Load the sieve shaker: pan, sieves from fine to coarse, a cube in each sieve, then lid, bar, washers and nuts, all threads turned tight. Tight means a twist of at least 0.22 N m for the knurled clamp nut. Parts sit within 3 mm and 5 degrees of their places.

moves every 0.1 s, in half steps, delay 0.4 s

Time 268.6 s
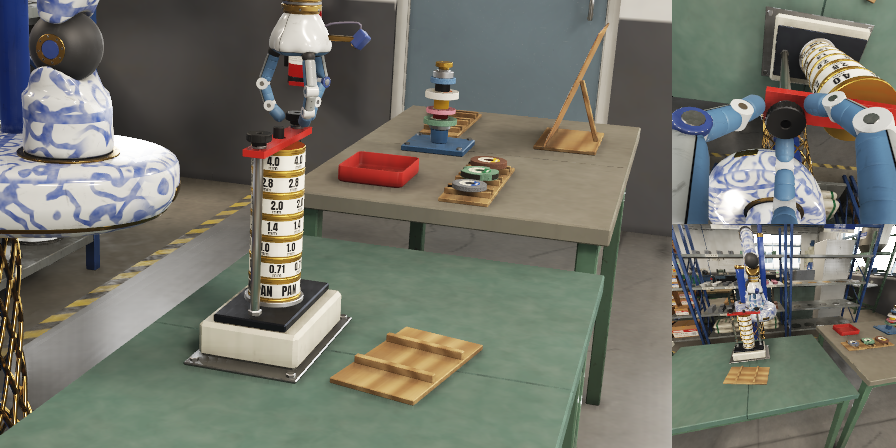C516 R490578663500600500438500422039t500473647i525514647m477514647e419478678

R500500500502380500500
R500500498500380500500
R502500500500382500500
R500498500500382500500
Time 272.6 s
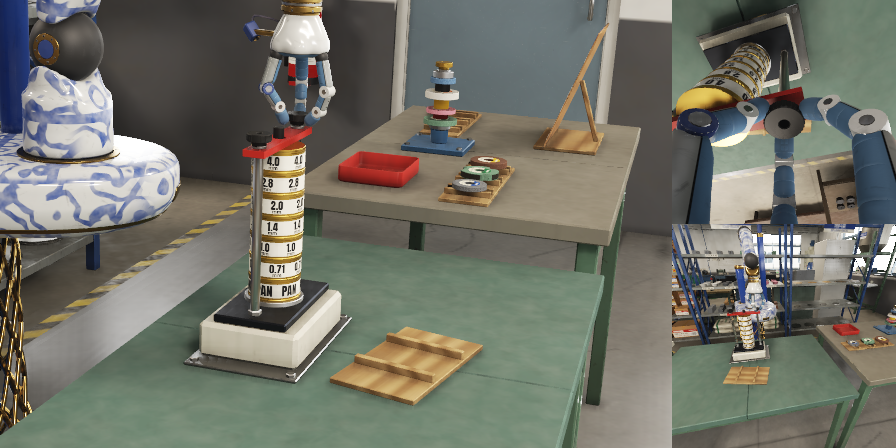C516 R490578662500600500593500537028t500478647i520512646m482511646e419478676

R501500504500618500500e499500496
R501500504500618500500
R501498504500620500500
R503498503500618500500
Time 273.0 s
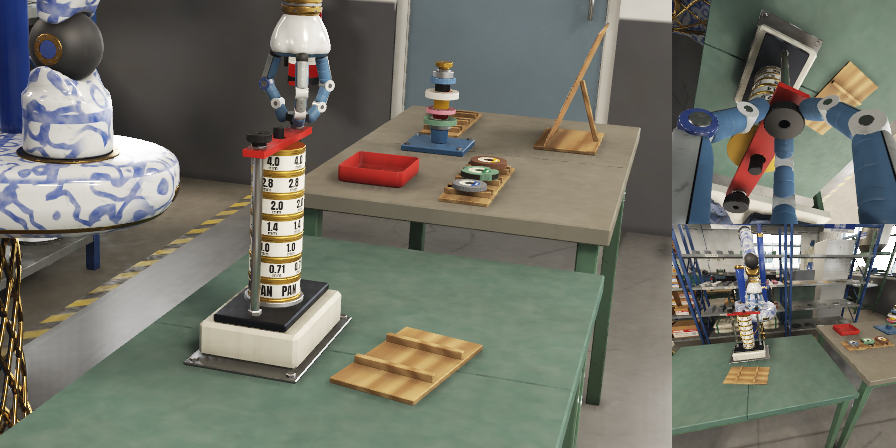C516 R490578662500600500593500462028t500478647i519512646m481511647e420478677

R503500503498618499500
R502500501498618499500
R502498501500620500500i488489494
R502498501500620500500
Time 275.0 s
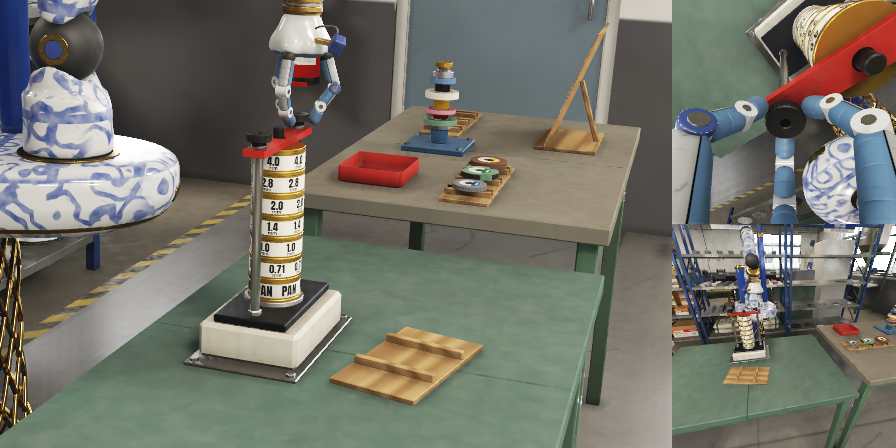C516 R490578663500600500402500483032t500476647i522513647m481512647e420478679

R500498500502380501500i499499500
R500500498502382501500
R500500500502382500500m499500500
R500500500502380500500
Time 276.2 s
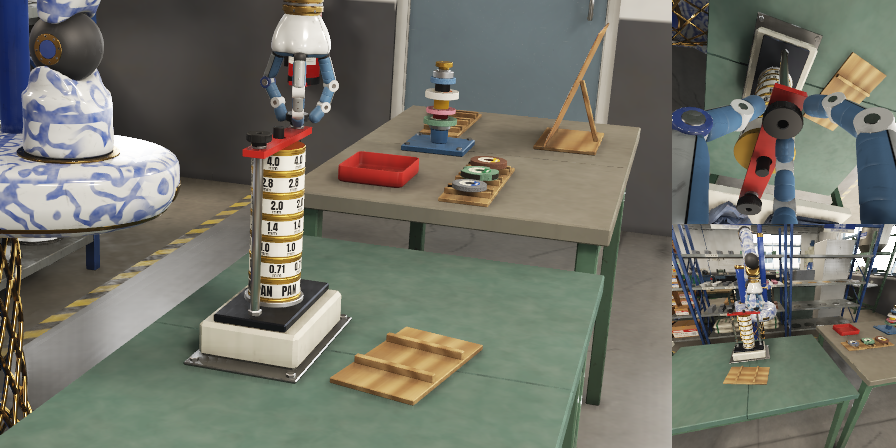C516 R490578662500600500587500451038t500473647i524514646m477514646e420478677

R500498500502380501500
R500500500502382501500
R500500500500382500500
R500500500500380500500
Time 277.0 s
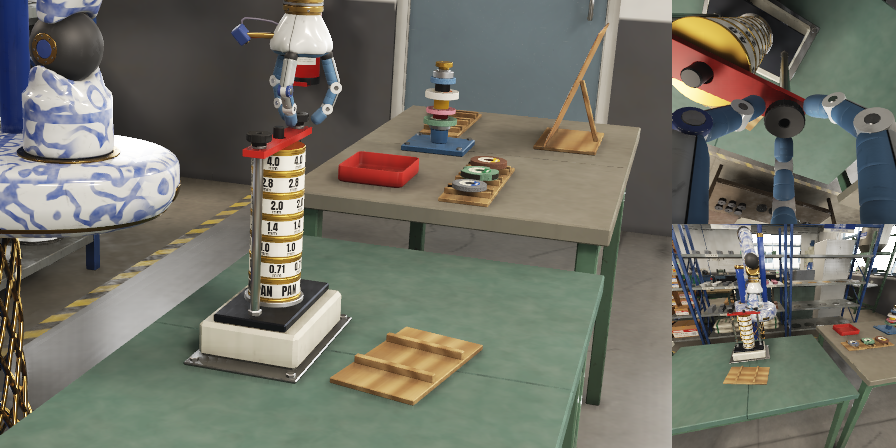C516 R490578662500600500534501594038t500473647i524514646m477513647e419478675

R500500500500388500500
R500500500500428500500
R498500500500472500500
hold
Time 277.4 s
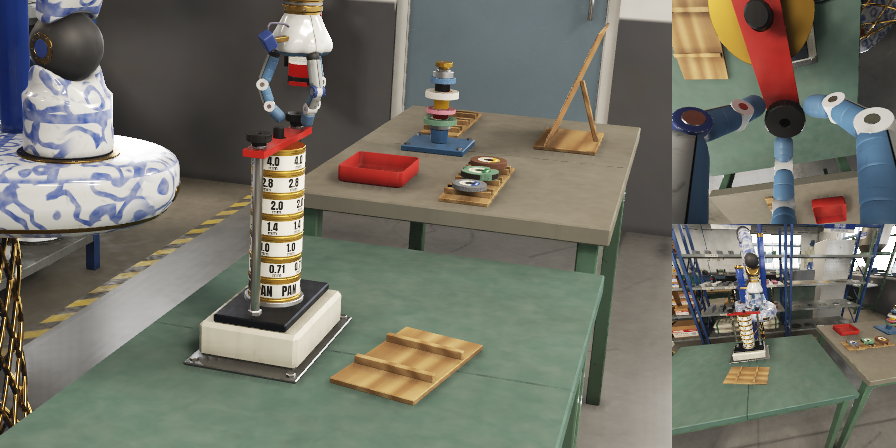C516 R490578662500600500441500580038t500473647i524514646m477513647e419478674

R500498500
Rt500503500i498499500m503498500
R500500500500502500500t500506500i496498500m505497500
R500500500500504500500m505497500
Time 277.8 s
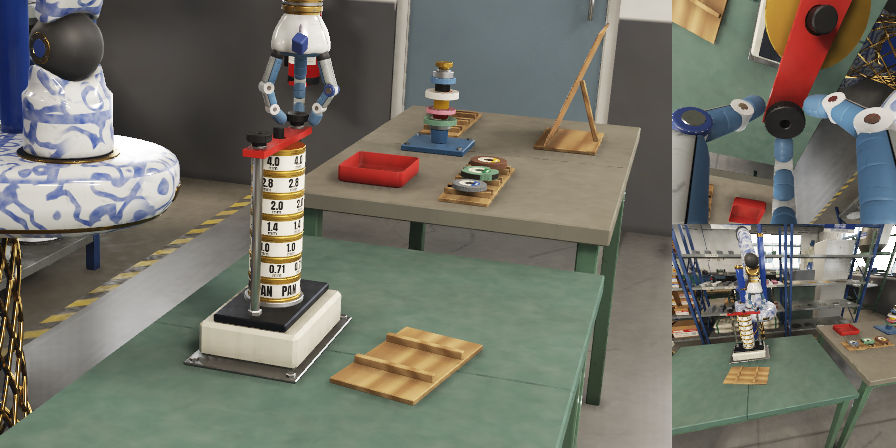C516 R490578662500600500412500548038t500473647i524514646m477513647e419478673

R500500500500510500500t500506500i496498500m506497500
R500500500500520500500t500503499i497498499m504498498
R500500500500556500500t500507496i491495496m510494495
R500500500500596500500t500512494i485492493m515490492
R500500500498616500500t500513494i484492492m515490491
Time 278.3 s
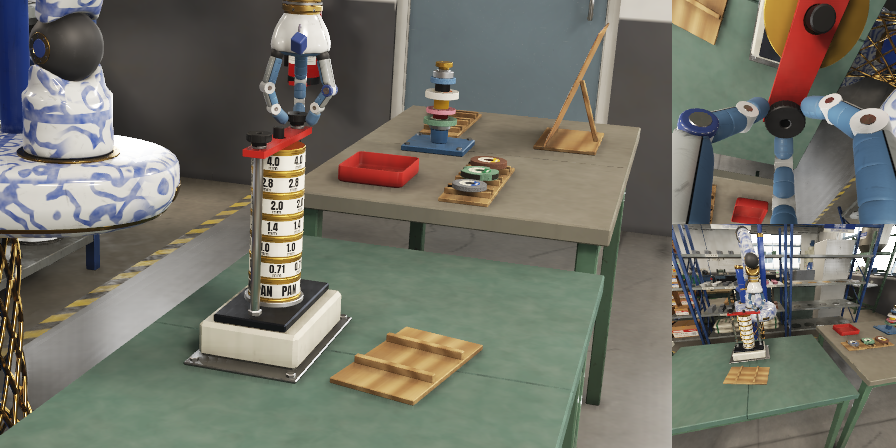C516 R490578662500600500414500551031t500477647i522512647m480512648e419478673

R500500500498620500500m515490492
R500500500498618500500
R500498500500620500500i484493493m514490493
R500498500500620500500
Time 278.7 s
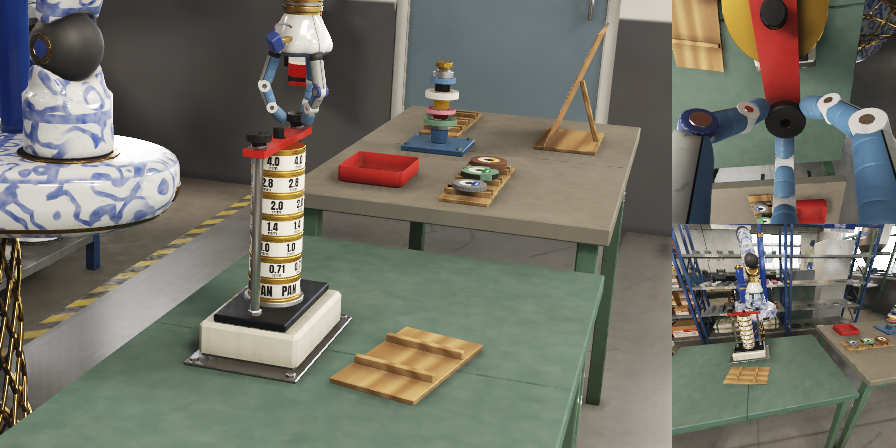C516 R490578662500600500439500579029t500478647i521511646m481512647e419478674

R500500500498620500500
R500500502498620500500
R500498502500620498500
R500500502500620498500
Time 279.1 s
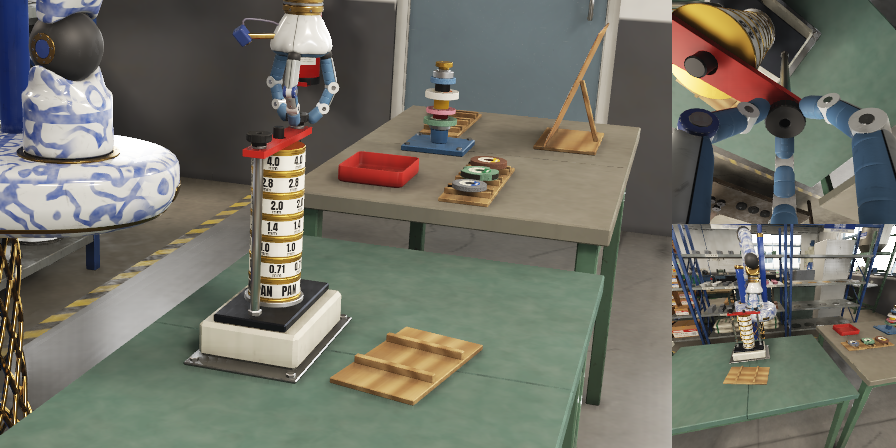C516 R490578662499600500532501595028t500478647i521511646m482511647e419478675

R500500502498618500500
R502500501498620500500
R502500500500620500500
R502500500500622498500
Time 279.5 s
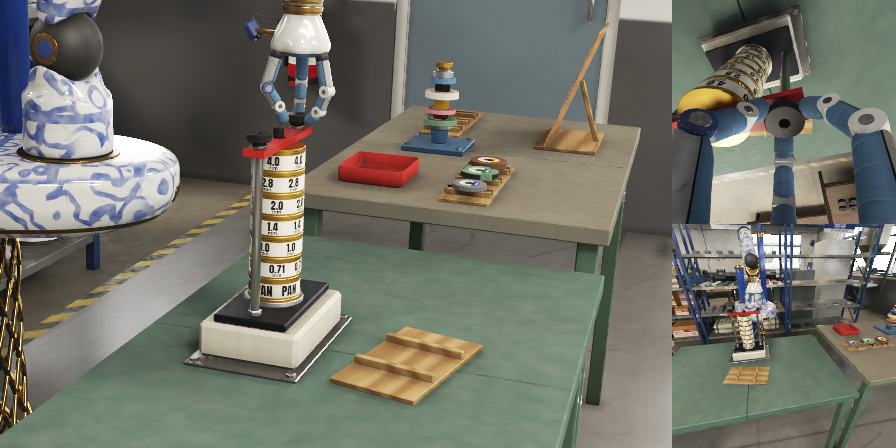C516 R490578662500600500593500536028t500478647i521511646m481511647e420478676

R502500500498618499500
R502500501498620500500
R502500500500620500500
R502500500500620498500
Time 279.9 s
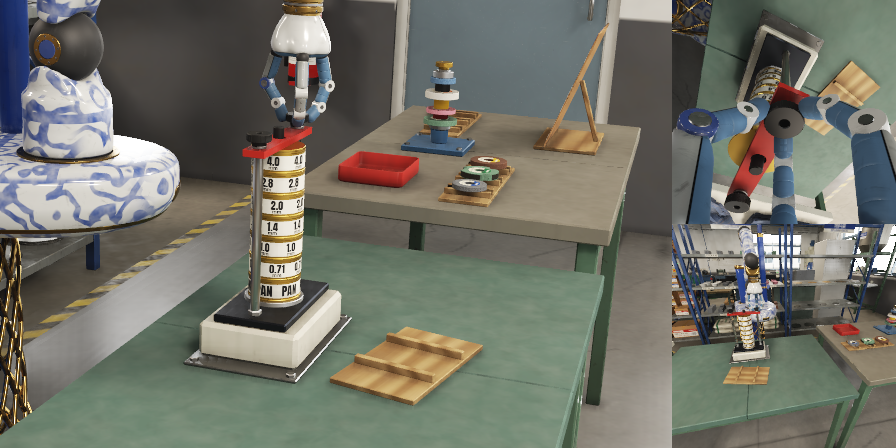C516 R490578662499600500588501452028t500478647i520511646m481510647e420478677

R502500500498620499500
R502500500498620500500
R502500500500618500500
R502500500498620499500
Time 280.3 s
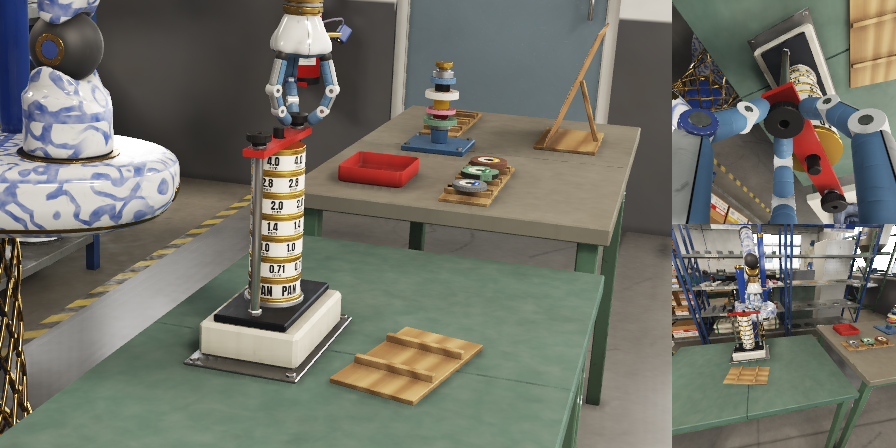C516 R490578662499600500530501405028t500478647i520511646m480510647e420478678

R501500498498622499500
R501500498498618500500
R500500498500610500500e499500496
R500500498500572500500
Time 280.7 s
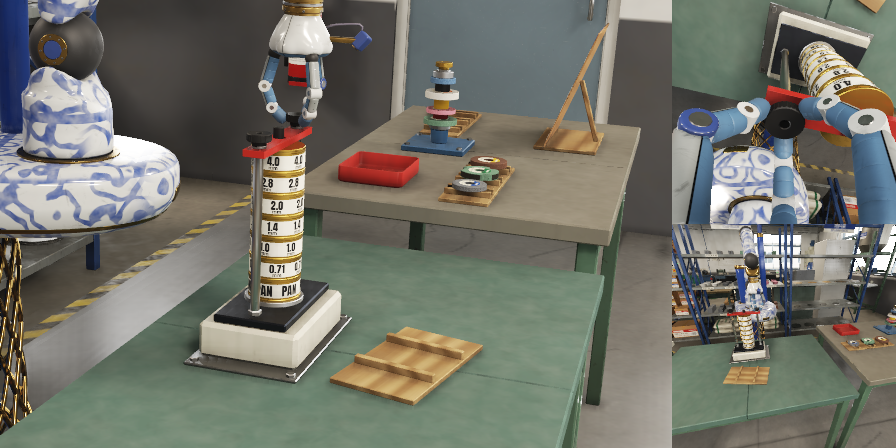C516 R490578662499600501447500415028t500478646i520511646m480511647e420478679

hold
R500500500498504500500
Rt500511496i488494495m513491493
Rt500509497i490495496m511492495
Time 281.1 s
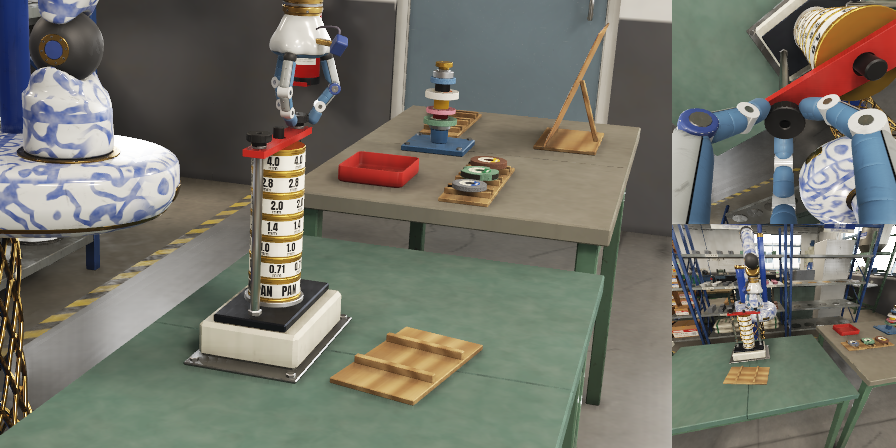C516 R490578662500600501400500492028t500478646i520511646m480511647e420478679

Rt500507498i493497497m508494496
R500500498500498500500t500502499i497499499m503498499
R500500498500496500500t500500499i500500499m500501500
R500500500500492500500t500499500i501500500m499501500
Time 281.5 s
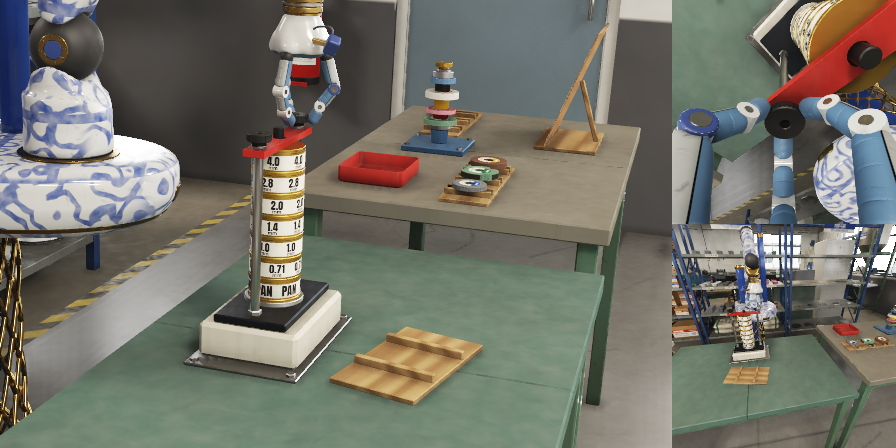C516 R490578662500600500400500497029t500478647i520512646m480510647e420478679

R500500500500482500500t500499500i502501500m499501500
R500500500500444500500t500498500i502501500m499501500
R500500500502404500500t500497500i502501500m498501500
R500500500502384500500i501500500
R500500498500380500500m498501500
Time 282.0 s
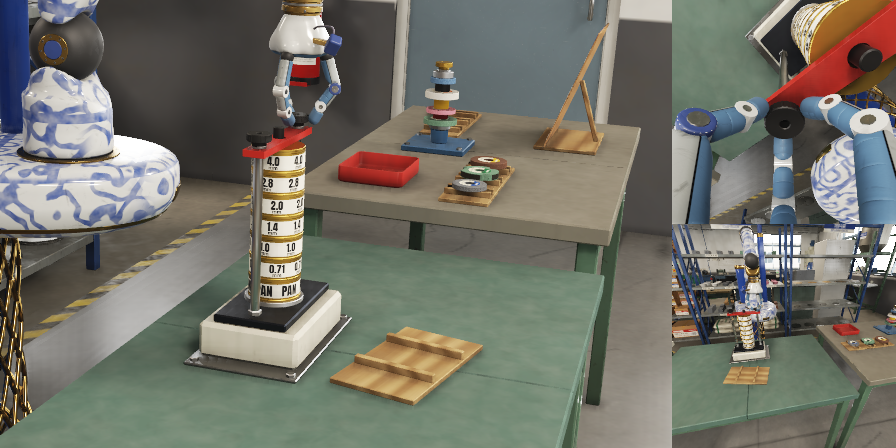C516 R490578662500600500400500494032t500477647i521512646m479511647e420478679

R500500500500380502500m499501499
R500498500502380501500m500501499
R500498500502382500500
R500500500502380500500
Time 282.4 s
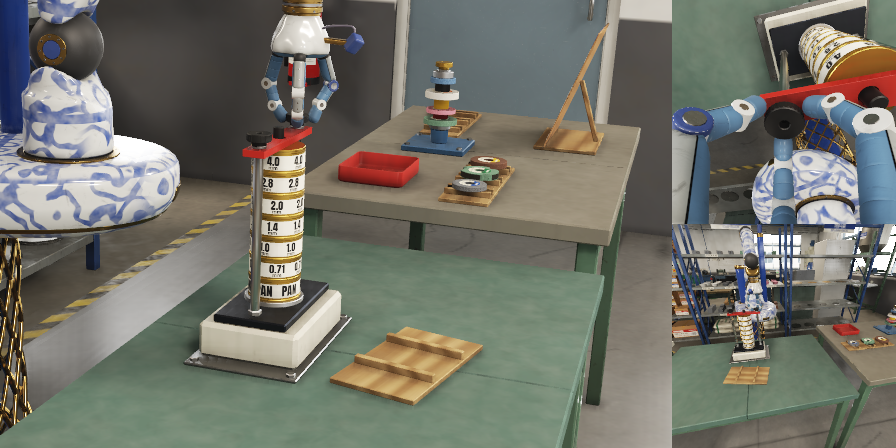C516 R490578662500600500414500448036t500474647i523513646m477512647e420478678

R500500500500380500500
R502500500500382500500
R500500500502382501500
R500500500502380501500
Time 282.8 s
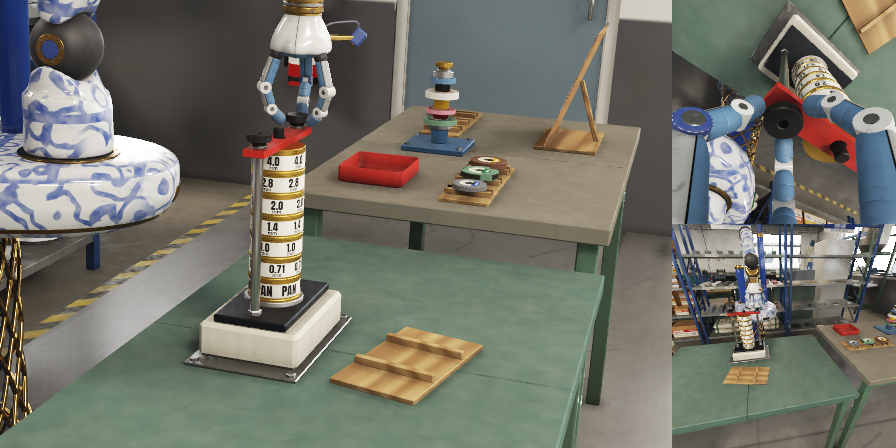C516 R490578662500600500496500400037t500473647i523513646m476513647e420478677

R500500500502380500500
R500498500500380500500
R500498500500380500500
R500500500500382500500
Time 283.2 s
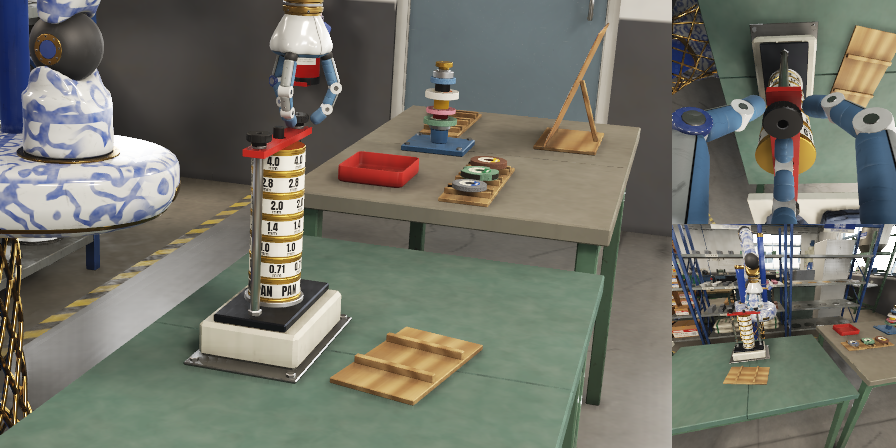C516 R490578662499600500573501432037t500473647i523513646m476514646e420478677

R500500500502380500500
R500500500502380501500
R500500500500380502500
R500500500500380500500
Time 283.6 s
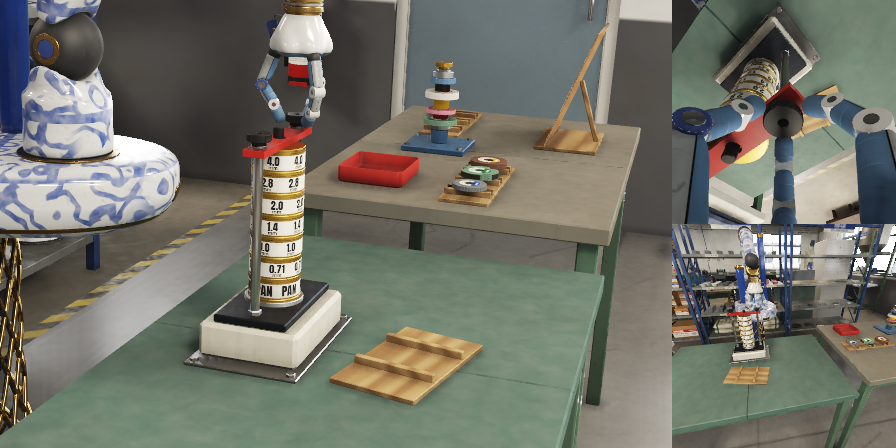C516 R490578662499600500599501513038t500473647i523513646m476514646e420478676

R500500500500380500500
R500500500502380500500
R500500500502380500500
R500498500500380500500
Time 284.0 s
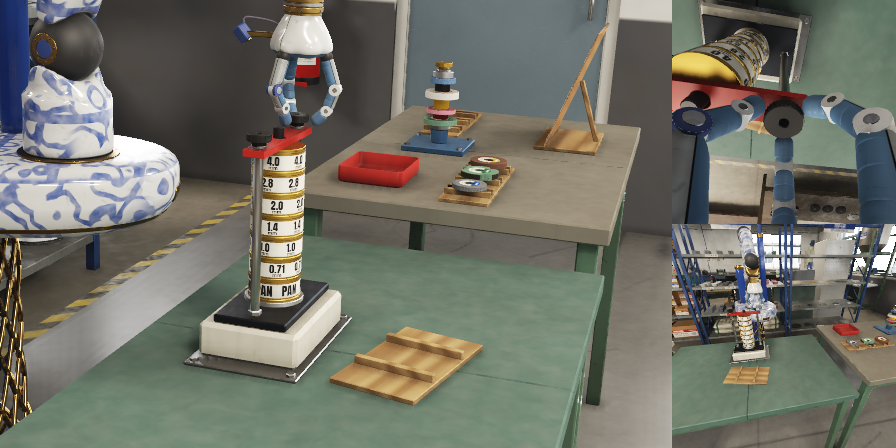C516 R490578662499600500554501584038t500473647i523513646m476514646e420478675

R500498500500380500500
R500500500502388500500
R500500498502428500500
hold
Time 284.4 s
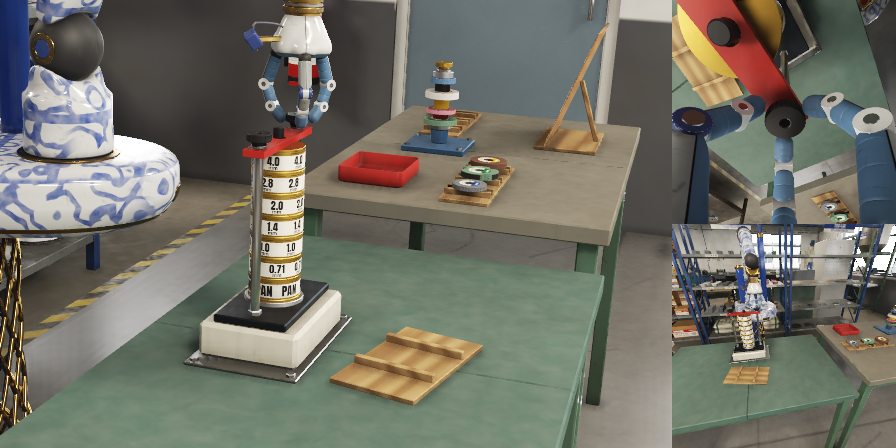C516 R490578662500600500471500596038t500473647i523513646m476514646e419478674

hold
hold
Rt500506500i496498500m504498500
R500500500500504500500
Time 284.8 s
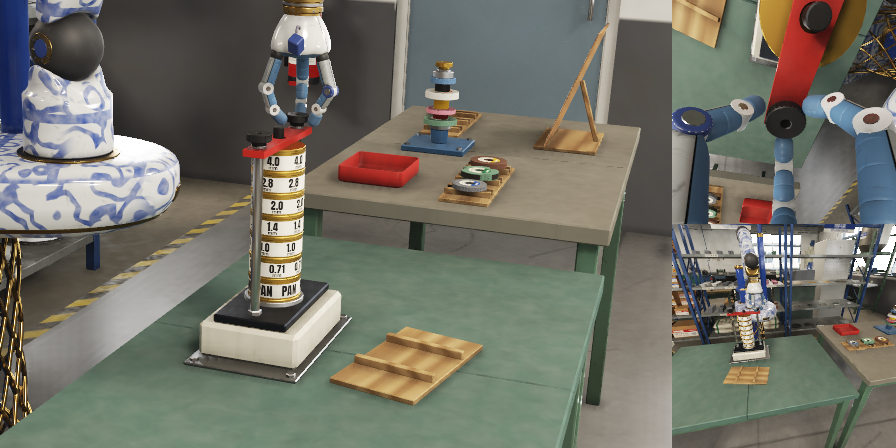C516 R490578662500600500414500551038t500473647i523513646m476514646e419478674

R500500500500510500500t500506500i496498500m504498500
R500500500498520500500t500501500i501501500m504497500
R500500500498554500500t500507497i491495497m508495497
R500500500500590500500t500514494i483491492m515490492
R500500500500608500500t500515493i481490491m516489491
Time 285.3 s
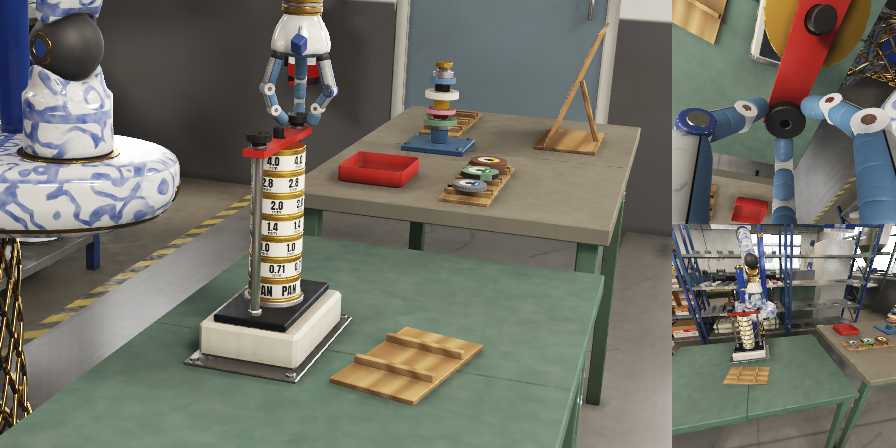C516 R490578662500600500413500550033t500476647i522512647m478513647e419478674

R500500500500612500500t500516492i479489489m518488489
R500500502498612500500t500518491i478488487m520487488
R500498502498612500500i477488487
R500498502500612500500m520487488
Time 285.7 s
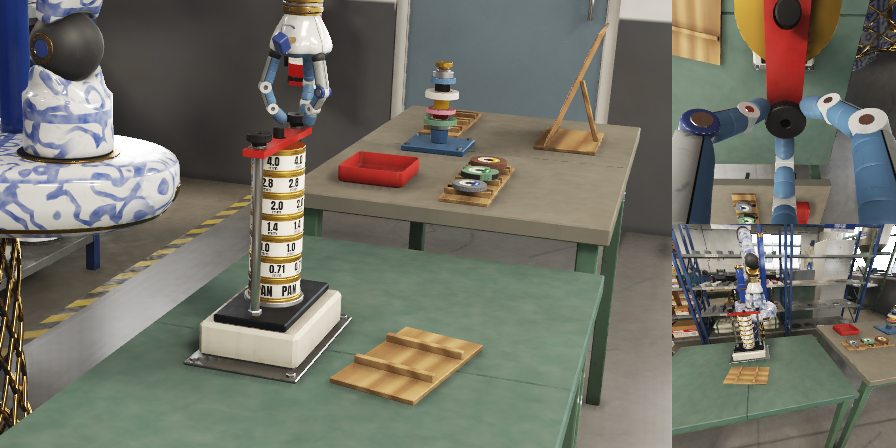C516 R490578662500600500438500579029t500479647i521511647m481512647e419478674

R500498502500612498500
R500498502498614500500e499500496
R502498501498612500500
R502498501500612500500
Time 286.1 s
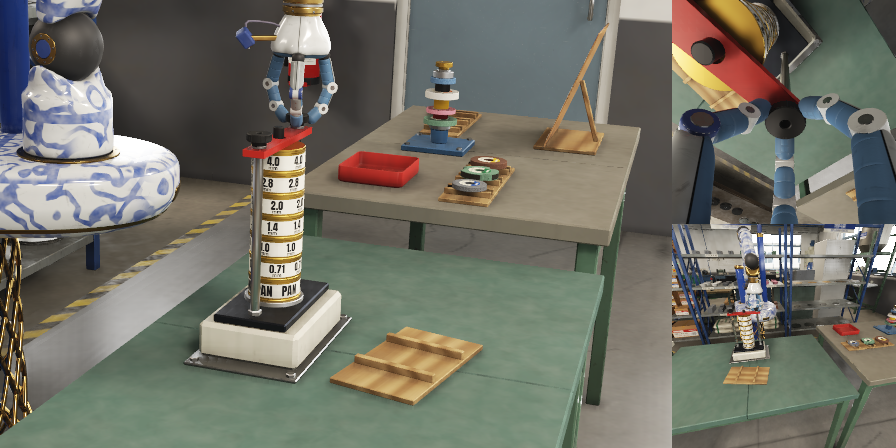C516 R490578662499600499515501599028t500479646i520511646m482512646e420478675

R502498501500612498500
R502500501500612498500
R502498501498614499500
R502498501498614500500
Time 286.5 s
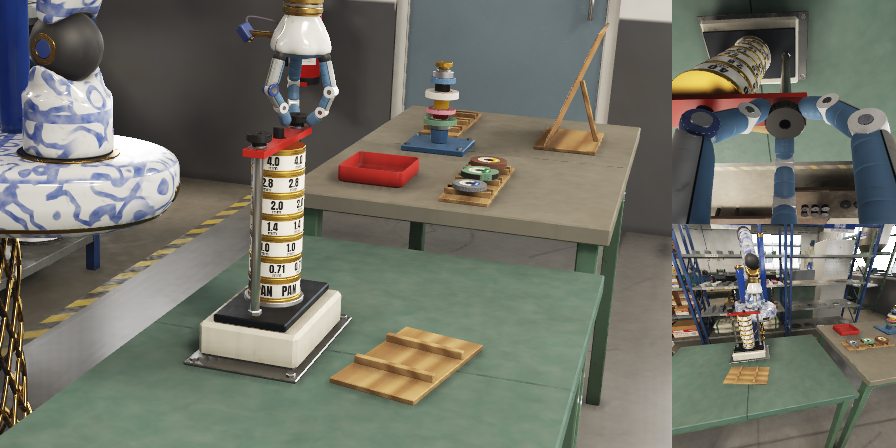C516 R490578662499600499582501557028t500479647i520510646m482511646e420478675

R502498501500614500500
R502498500500612498500t500519491i477490488m519486488
R504498499498610499500
R504498499498592499500
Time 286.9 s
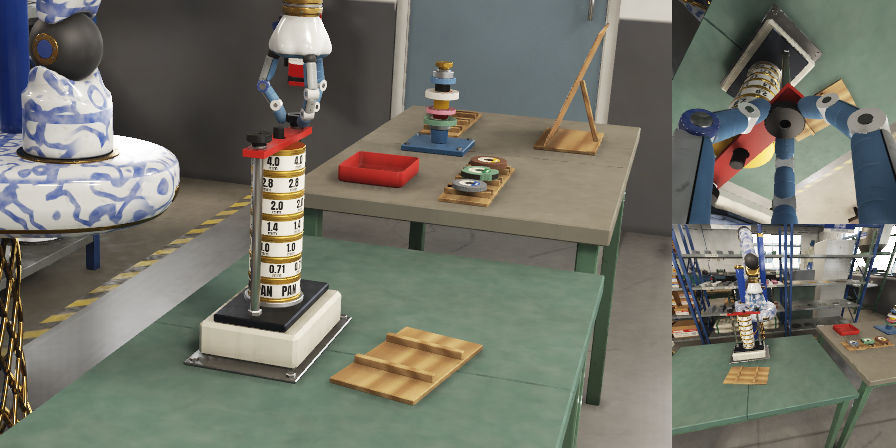C516 R490578662499600500598501480028t500479647i520510646m482512646e420478676

R504498499500572500500
R504498499500564500500
R504498499498562499500i476491488m518484488
R504498499498562499500
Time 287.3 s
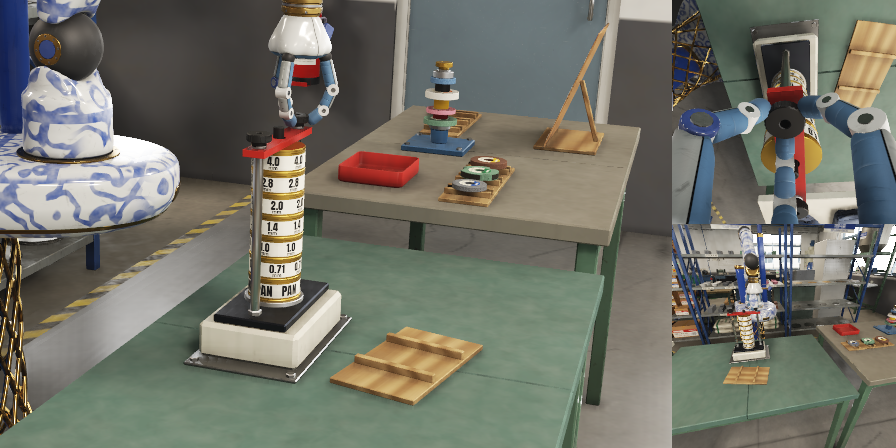C516 R489578662499600500560501420028t500479647i521510646m482512646e420478677

R503498497500558500500
R503498497500544500500
R501498498500530498500
R501498498498524499500
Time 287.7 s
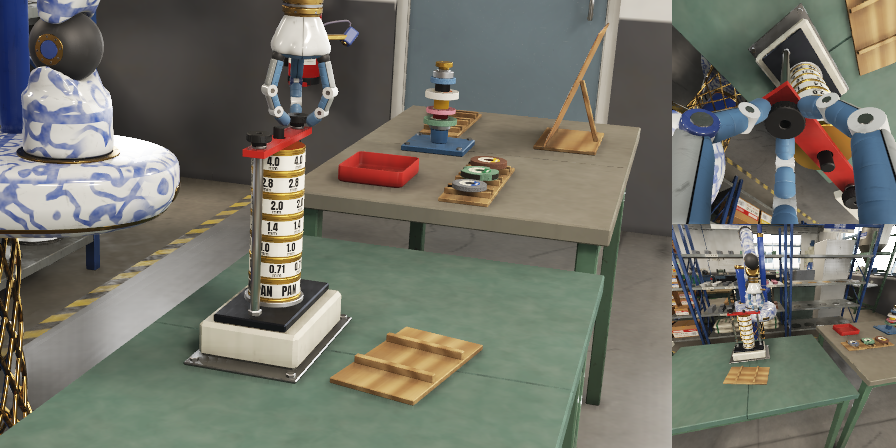C516 R490578662499600500506500400028t500479647i521510646m482512646e420478677

R503498497498522500500
R503498497500520500500i475492488m518483488
R501498498500522500500
R501498498500522500500
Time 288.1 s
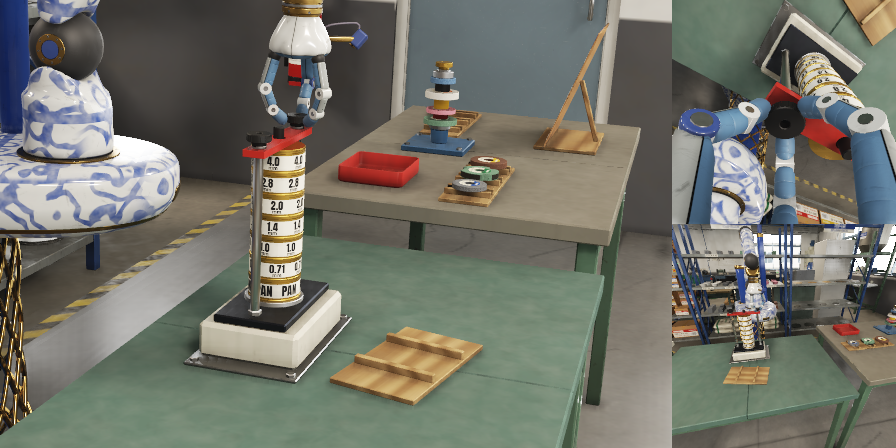C516 R490578663500600501474501404028t500479647i521510646m482512646e420478678

R501498498500522500500
R501498498500520500500
R501498498498520500500
R501498498498522500500
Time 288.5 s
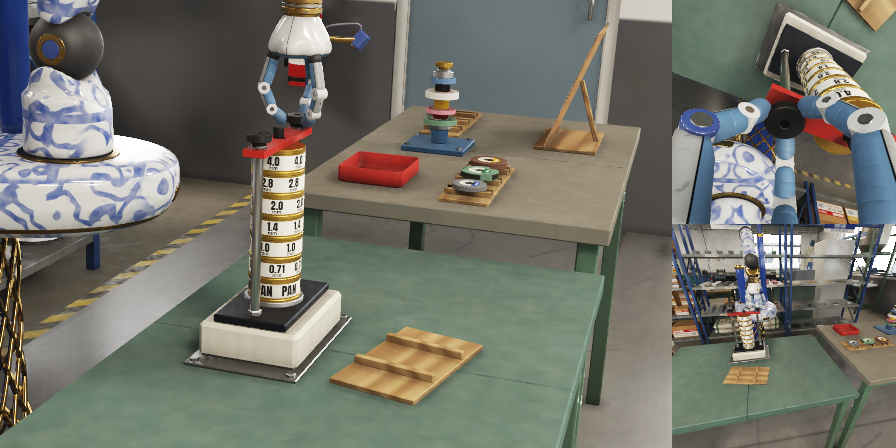C516 R490578663500600500461500408028t500479647i520510646m482512646e420478678

R501498498500522500500t501519491i475493488m517482488
R500500500500492500500
hold
hold
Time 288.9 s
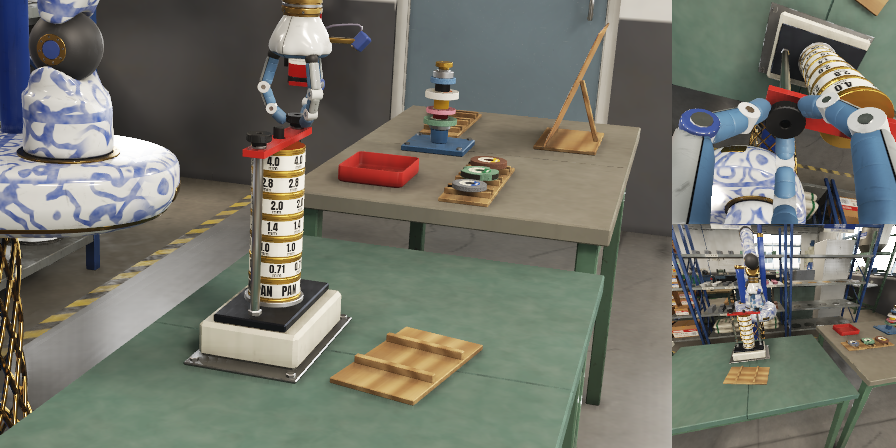C516 R490578663500600500447500415028t500479647i521510646m482512646e420478678

hold
hold
Rt500510496i487496495m509491495
R500500498500500500500t500501500i499500500m501500500
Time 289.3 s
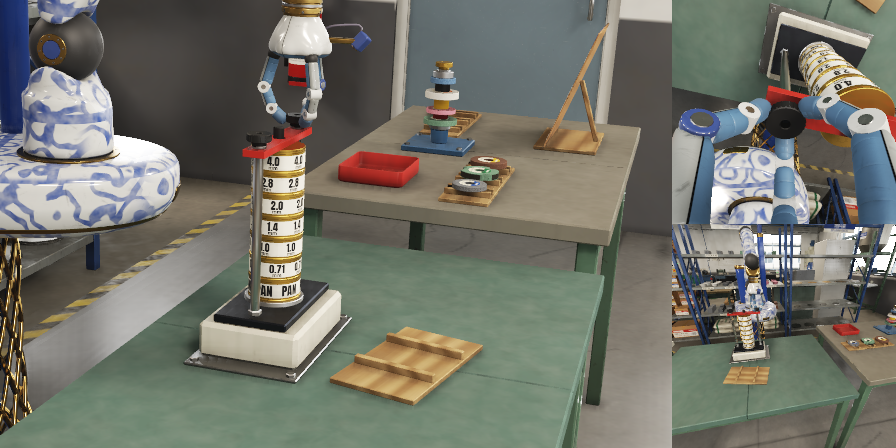C516 R490578663500600500446500416028t500479646i520511646m481511646e420478678

Rt500499500i501500500m499500500
R500496500500502500500t500498500i501501500m499500500
R500476500i501501500m498500500
R496450501t500498499i501502499m498501499
R483424504t500491500i507505500m492504500
R467412508t500486500i511507500m488507500
R445420512t500483500i515509500m485509500
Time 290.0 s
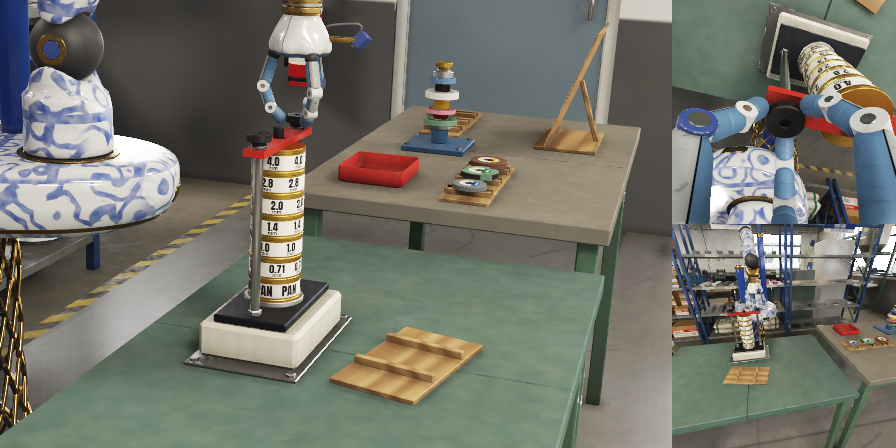C516 R490578663500600500447500415032t500477647i522511647m480513647e420478678

R432434515t500483500i516510500m484509500
R438456514t500482500i516510500m484509500
R454474512t500484500i514508500m486508500
R475488506i508505500
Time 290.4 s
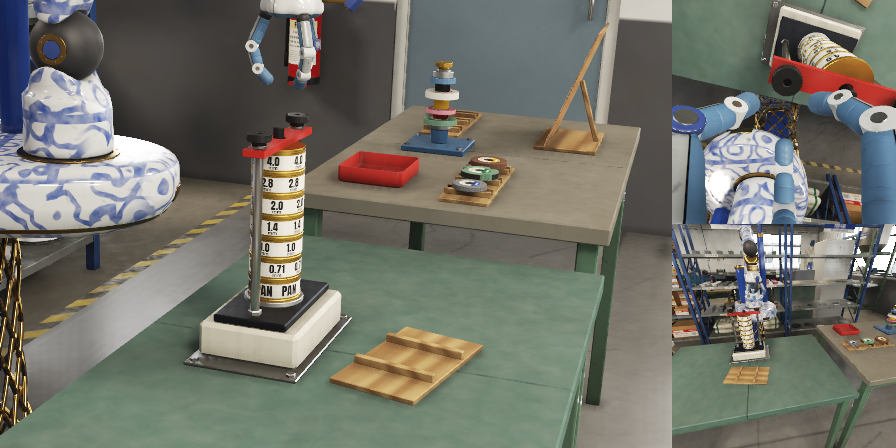C516 R486564663500600500447500415047t500468647i528516646m473516646e411476680

hold
hold
hold
hold
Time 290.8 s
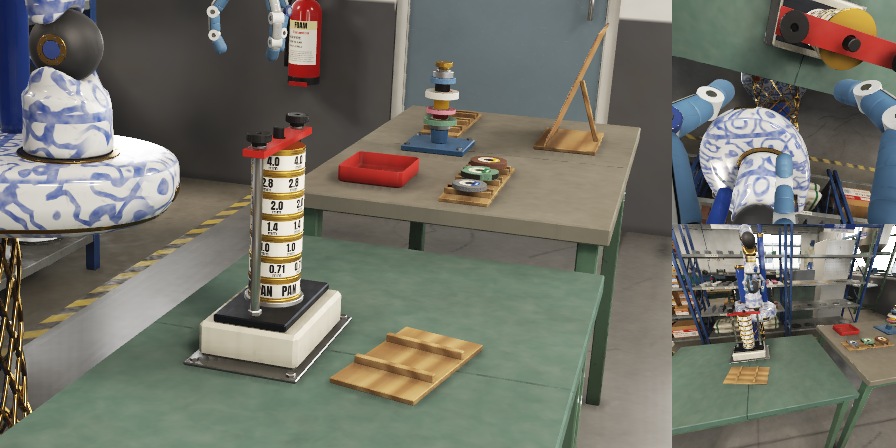C516 R473554666500600500447500415095t500444647i548528647m453528647e396475683

hold
hold
hold
hold
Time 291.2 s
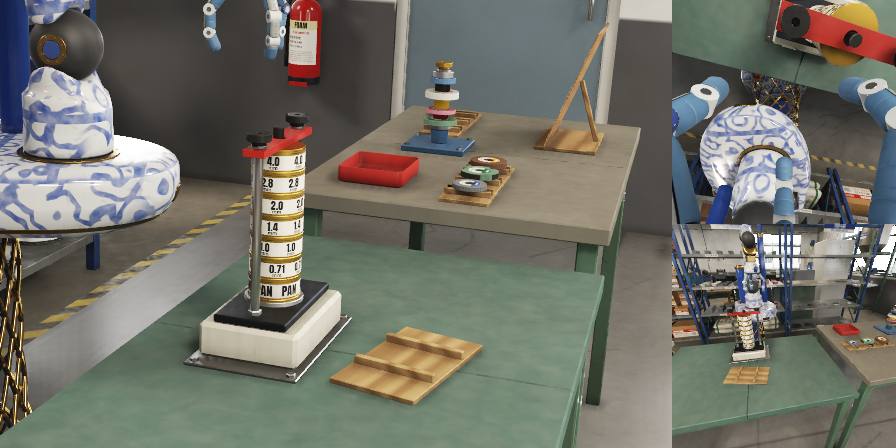C516 R473553666500600500447500415100t500442647i550529647m450529646e395475683

hold
hold
hold
hold
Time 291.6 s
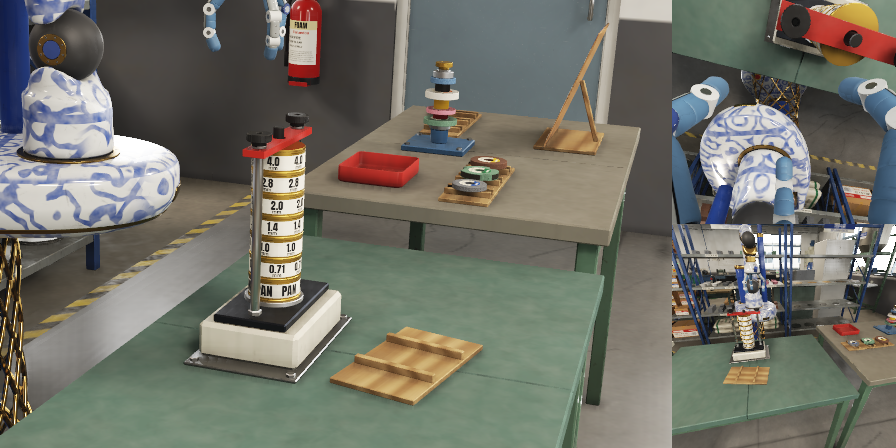C516 R473553666500600500447500415100t500442647i550529647m450529646e395475683

hold
hold
hold
hold
